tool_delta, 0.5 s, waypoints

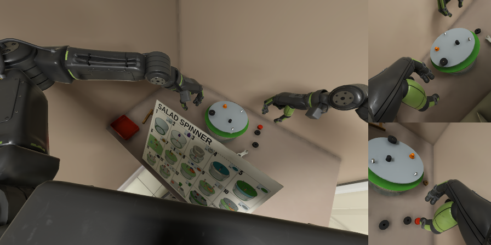R 363 452 339, -4 100 1, -53 -3 85, 38, tips 15 20 124, 24 73 126, 7 73 125, -10 40 66, -22 39 60. L 27 407 358, 0 100 1, -83 1 -56, 34, tips 15 -23 124, 23 -71 125, 6 -71 125, -10 -40 66, -21 -39 60. Base. Head 9 56. Camera 604, 0 83 56, 100 0 0

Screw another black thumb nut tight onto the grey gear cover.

R492492637504497496499t500500500r500500500l500500500 L500500500500500500501t501500500m500500500l500500500 B500500500
